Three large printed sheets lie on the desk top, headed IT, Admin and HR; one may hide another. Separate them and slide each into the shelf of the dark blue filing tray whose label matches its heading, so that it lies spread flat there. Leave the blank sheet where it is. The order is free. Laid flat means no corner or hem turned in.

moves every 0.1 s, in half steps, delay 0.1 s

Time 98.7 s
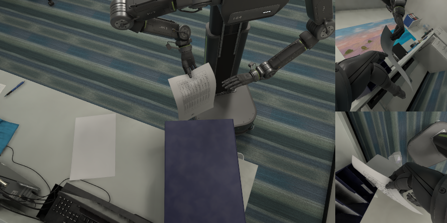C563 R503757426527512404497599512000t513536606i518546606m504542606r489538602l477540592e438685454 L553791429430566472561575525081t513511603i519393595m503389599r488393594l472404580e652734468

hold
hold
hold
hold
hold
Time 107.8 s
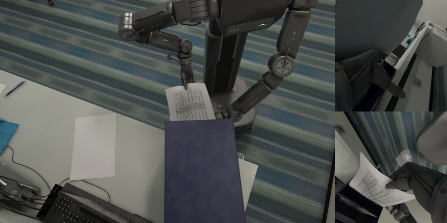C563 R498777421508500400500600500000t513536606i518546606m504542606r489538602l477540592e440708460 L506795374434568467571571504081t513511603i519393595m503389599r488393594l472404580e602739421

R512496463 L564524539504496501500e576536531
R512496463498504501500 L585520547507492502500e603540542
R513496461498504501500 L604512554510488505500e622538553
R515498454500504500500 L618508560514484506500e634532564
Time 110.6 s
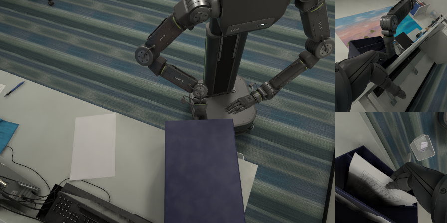C563 R509781362496500400500600500000t513536606i518547606m504543606r489541602l476542592e456734444 L555801401436569467561572532081t513511603i519393595m503389599r488393594l472404580e652748452

Rt500486498i500509499m500512499r500513500l501511500
Rt500490499i500506500m500507500l501506499
Rt500496500l501504499
hold
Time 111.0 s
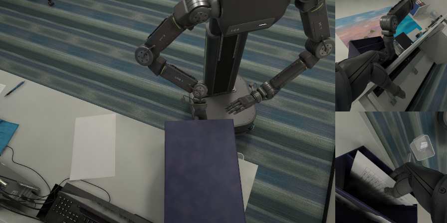C563 R509781362496500400500600500020t513523604i518556605m503555605r489555602l476555592e456734444 L555801401436569467561572532081t513511603i519393595m503389599r488393594l472404580e652748452

hold
hold
R500498500
R499500490500498500500
R501504481500496500500
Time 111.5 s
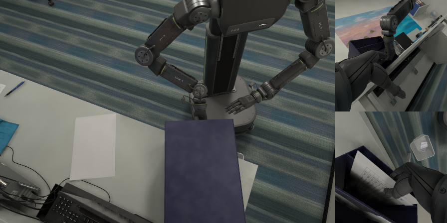C563 R509782361496500400500600500021t513523605i518556605m503556605r489556602l477558592e456733444 L555801401436569467561572532081t513511603i519393595m503389599r488393594l472404580e652748452

R500506473
R500508473500496500500
R500514479500496500500
R500516487
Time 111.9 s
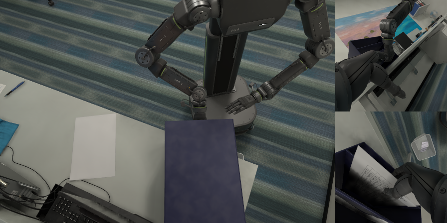C563 R508783358498500400500600500021t513523605i518556605m503556605r489556602l477558592e456734442 L555801401436569467561572532081t513511603i519393595m503389599r488393594l472404580e652748452

R501514496
R499508498
R501502489
R499500477
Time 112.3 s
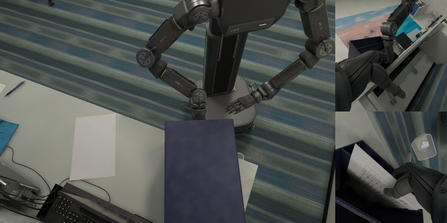C563 R509785356499500400500600500021t513523605i518556605m503556605r489556602l477558592e457735441 L555801401436569467561572532081t513511603i519393595m503389599r488393594l472404580e652748452

R500498466
R499498463
R501498460
R501498460
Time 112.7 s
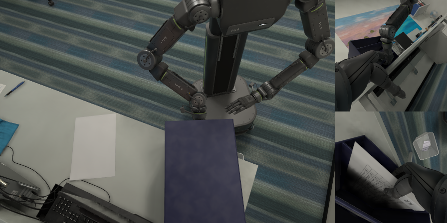C563 R508785351499500400500600500021t513523605i518556605m503556605r489556602l477558592e458735439 L555801401436569467561572532081t513511603i519393595m503389599r488393594l472404580e652748452

R501498460
R499496463
R500486473
R501476489
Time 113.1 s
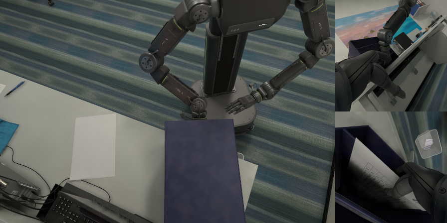C563 R508785345499500400500600500021t513523605i518556605m503556605r489556602l477558592e460736435 L555801401436569467561572532081t513511603i519393595m503389599r488393594l472404580e652748452

R501474510
R500482529
R501490552
R502496570
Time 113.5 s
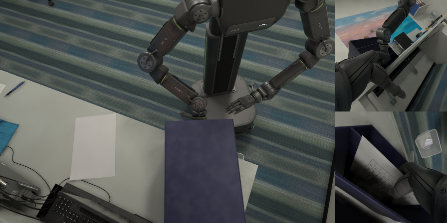C563 R508782346499500400500600500021t513523605i518556605m503556605r489556602l477558592e459735435 L555801401436569467561572532081t513511603i519393595m503389599r488393594l472404580e652748452

R501498587
R502498598
R501498602
R502498598
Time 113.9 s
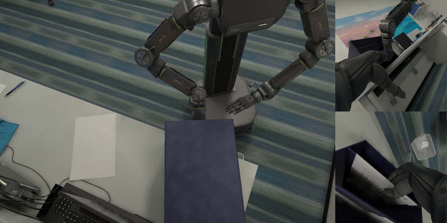C563 R508781359499500400500600500021t513523605i518556605m503556605r489556602l477558592e456733441 L555801401436569467561572532081t513511603i519393595m503389599r488393594l472404580e652748452

R503498572
R502498541
hold
hold
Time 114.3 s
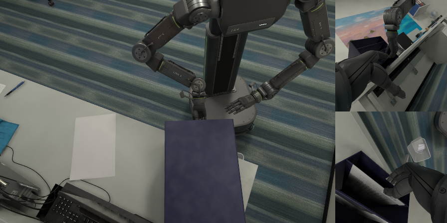C563 R509781370499500400500600500021t513523605i518556605m503556605r489556602l477558592e453731447 L555801401436569467561572532081t513511603i519393595m503389599r488393594l472404580e652748452

hold
R499500484
R500500465
R499502448
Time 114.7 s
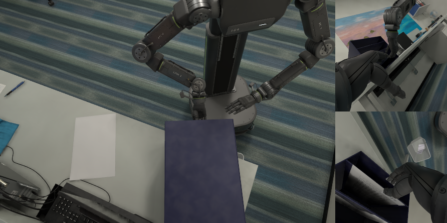C563 R509781369499500400500600500021t513523605i518556605m503556605r489556602l477558592e453731447 L555801401436569467561572532081t513511603i519393595m503389599r488393594l472404580e652748452

R499502442
R499502440
R499500442
R500504452
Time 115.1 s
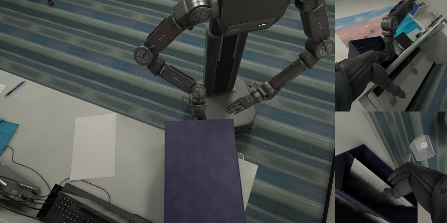C563 R508782359499500400500600500021t513523605i518556605m503556605r489556602l477558592e455732443 L555801401436569467561572532081t513511603i519393595m503389599r488393594l472404580e652748452

R500510466
R500516479
R501518489
R501514496
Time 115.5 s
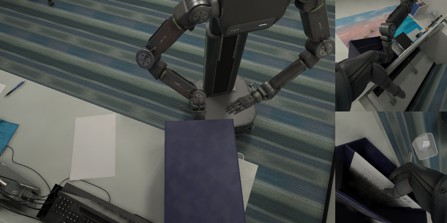C563 R508784353499500400500600500021t513523605i518556605m503556605r489556602l477558592e457734440 L555801401436569467561572532081t513511603i519393595m503389599r488393594l472404580e652748452

hold
R500502494
R500500485
R500498479
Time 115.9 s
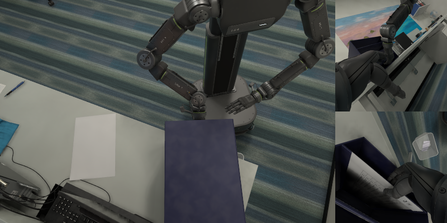C563 R508785353499500400500600500022t513522605i518556605m503556605r489556602l477558592e458735439 L555801401436569467561572532081t513511603i519393595m503389599r488393594l472404580e652748452

R501498475
R501498477
R501498477t500502499
R501492483
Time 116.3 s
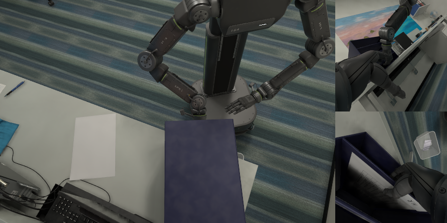C563 R508785348499500400500600500021t513522605i518556605m503556605r489556602l477558592e459735437 L555801401436569467561572532081t513511603i519393595m503389599r488393594l472404580e652748452

R500486492t500502500
R499478498
R501476504
R501480518t500499500
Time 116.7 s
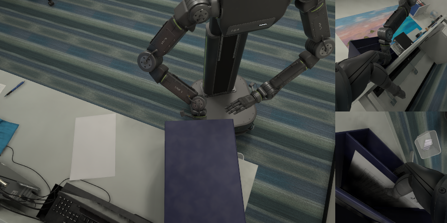C563 R508783347499500400500600500020t513524604i518556605m503556605r489556602l477558592e459735436 L555801401436569467561572532081t513511603i519393595m503389599r488393594l472404580e652748452

R501488537
R500494563
R501498585
R503498599
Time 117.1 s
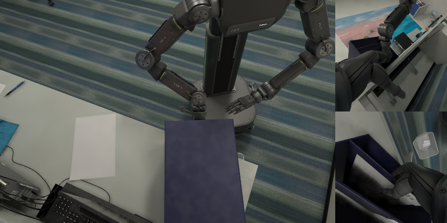C563 R508782355499500400500600500021t513523604i518556605m503556605r489556602l477558592e456733440 L555801401436569467561572532081t513511603i519393595m503389599r488393594l472404580e652748452

R500496604
R495490600502500499500
R488484593506500500500
R482476585508500500500
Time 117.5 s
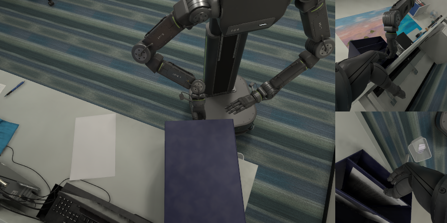C563 R508781369499501400500600501021t513523604i518556605m503556605r489556602l477558592e453730445 L555801401436569467561572532081t513511603i519393595m503389599r488393594l472404580e652748452

R478472580511500501500
R473468577513500500500
R474470573513500500500
R483476553
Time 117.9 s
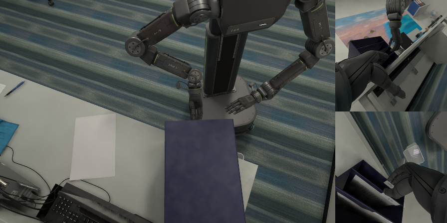C563 R504776383500508400500600508021t513523604i518556605m503556605r489556602l477558592e445719449 L555801401436569467561572532081t513511603i519393595m503389599r488393594l472404580e652748452

R490486530
R498494513502502499500
hold
hold
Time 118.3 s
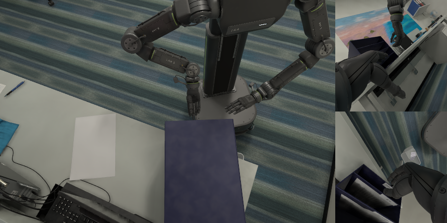C563 R502775386499510400500600510021t513523604i518556605m503556605r489556602l477558592e443715449 L555801401436569467561572532081t513511603i519393595m503389599r488393594l472404580e652748452

R501498502500500500500
hold
hold
hold
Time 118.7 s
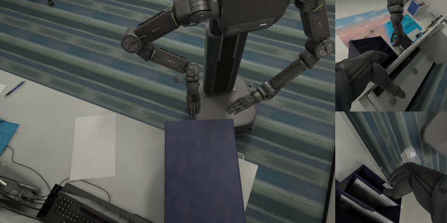C563 R502775386499510401501599510021t513523604i518556605m503556605r489556602l477558592e443715449 L555801401436569467561572532081t513511603i519393595m503389599r488393594l472404580e652748452

hold
hold
hold
hold
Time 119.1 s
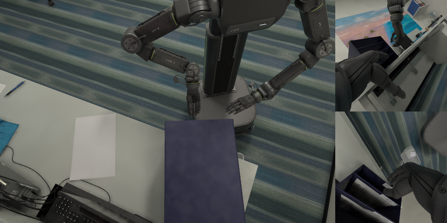C563 R502775386499510401501599510021t513523604i518556605m503556605r489556602l477558592e443715449 L555801401436569467561572532081t513511603i519393595m503389599r488393594l472404580e652748452

done
